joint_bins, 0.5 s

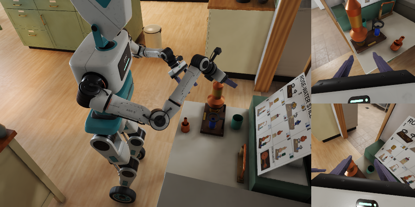R joints 63 3 -41 82 -143 82 13, 644 57 312, 58 43 -70, 59 -80 -1, 89. L joints 3 44 -16 130 -141 67 10, 463 192 135, 60 -35 -72, -50 -87 0, 76. Torso joints 389. Base. Camera 472 -871 1050, -16 70 -70, 99 15 -8

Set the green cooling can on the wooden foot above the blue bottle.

111 137 108 96 109 89 148 176 128 128 128 128 128 128 128 152 128 128 128 128
